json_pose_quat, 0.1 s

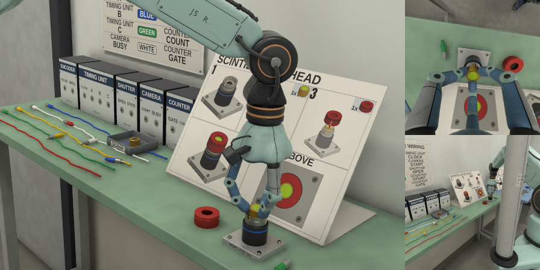R 632 0 76, 0 0 -100, -30 95 0, 22, tips 0 -19 146, 18 10 146, -15 9 146. Base. Camera 475 -751 460, 7 94 -33, 100 -7 4
{"arm": {"position": [0.632, 0.000, 0.076], "rotation": [0.001, -0.153, 0.988, 0.001], "gripper": 0.022, "thumb": [0.000, -0.019, 0.146], "index": [0.018, 0.010, 0.146], "middle": [-0.015, 0.009, 0.146]}, "base": [0.000, 0.000, 0.000]}

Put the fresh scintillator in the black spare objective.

{"arm": {"position": [0.632, 0.000, 0.074], "rotation": [0.000, -0.153, 0.988, 0.000], "gripper": 0.007, "thumb": [0.000, -0.015, 0.145], "index": [0.013, 0.007, 0.144], "middle": [-0.011, 0.006, 0.144]}}
